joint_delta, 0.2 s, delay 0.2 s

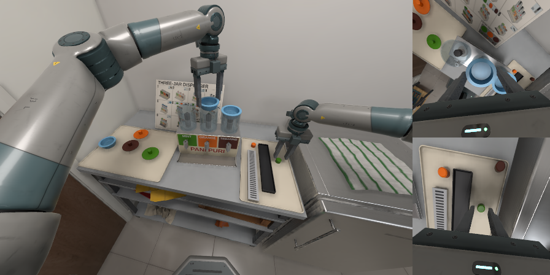R joints 98 54 -111 101 -88 75 -124, 599 -356 50, 0 0 -100, -16 -99 0, 41. L joints 108 10 -89 67 -75 100 -84, 679 10 303, 0 0 -100, 60 -80 0, 88. Torso joints 630. Base. Head 2 42. Camera 140 1 582, 74 3 -67, 4 -100 0

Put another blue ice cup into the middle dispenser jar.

L498503500506499498503498 B500500500
